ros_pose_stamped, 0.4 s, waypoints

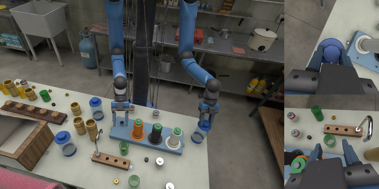R 591 -207 193, 71 -4 -70, -5 -100 0, 54. L 614 271 183, 42 -4 -91, -8 -100 0, 43. Base. Camera 1099 -192 925, -70 12 -70, 12 99 6
right_pose: {position: {x: 0.5913, y: -0.2072, z: 0.1931}, orientation: {x: 0.923, y: -0.024, z: 0.384, w: 0.011}}
right_gripper: {position: 0.0537}
left_pose: {position: {x: 0.6136, y: 0.2715, z: 0.1834}, orientation: {x: 0.975, y: -0.041, z: 0.216, w: 0.009}}
left_gripper: {position: 0.0427}
base: {forward: 0.0000, left: 0.0000, turn_left: 0.000}

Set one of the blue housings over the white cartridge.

right_pose: {position: {x: 0.5910, y: -0.2074, z: 0.1932}, orientation: {x: 0.923, y: -0.024, z: 0.384, w: 0.011}}
left_pose: {position: {x: 0.6140, y: 0.2022, z: 0.3106}, orientation: {x: 0.976, y: -0.009, z: 0.219, w: 0.003}}
left_gripper: {position: 0.0332}
